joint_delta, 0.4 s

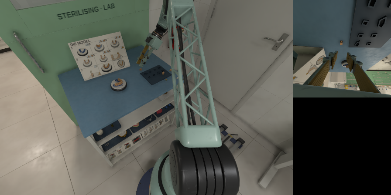R joints 35 65 64 34 79 48, 853 -351 85, 1 66 -75, -99 10 8, 42. Torso joints 156. Base. Camera 43 165 761, 52 -37 -77, -58 -81 0

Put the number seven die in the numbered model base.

R522537466537522433500
